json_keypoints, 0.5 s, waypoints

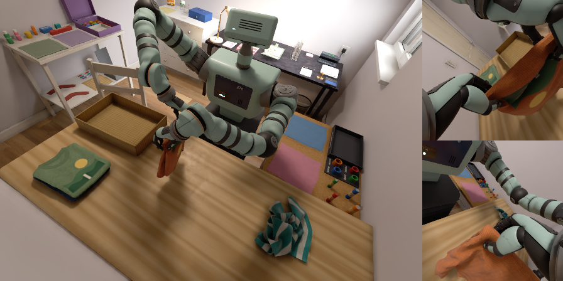R 412 -67 257, -1 0 -100, -22 98 0, 7, tips 14 32 104, 18 51 105, 3 52 105. L 546 -37 258, 0 0 -100, -22 98 0, 4, tips 15 -34 103, 19 -52 105, 3 -51 104. Base. Camera 873 245 794, -62 -24 -75, -49 86 12
{"right": {"points": [412.8, -66.7, 377.2, 415.1, -79.6, 257.2, 409.3, -53.7, 257.2], "thumb": [13.9, 32.2, 103.6], "index": [17.6, 51.0, 105.3], "middle": [3.3, 51.8, 105.1]}, "left": {"points": [546.3, -36.8, 377.8, 543.3, -25.1, 257.8, 548.5, -48.6, 257.8], "thumb": [14.5, -34.5, 103.1], "index": [19.0, -51.7, 105.1], "middle": [3.3, -50.7, 104.1]}, "base": [0.0, 0.0, 0.000]}

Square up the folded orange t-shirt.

{"right": {"points": [387.1, -81.8, 381.5, 390.9, -90.9, 261.5, 383.5, -72.3, 261.5], "thumb": [15.6, 53.6, 94.0], "index": [16.8, 35.1, 99.1], "middle": [3.7, 44.2, 102.0]}, "left": {"points": [510.4, -24.6, 381.7, 506.3, -15.3, 261.7, 514.5, -33.9, 261.7], "thumb": [15.1, -53.9, 93.8], "index": [17.3, -36.5, 99.2], "middle": [3.6, -44.7, 101.4]}, "base": [-0.1, 0.0, 0.000]}
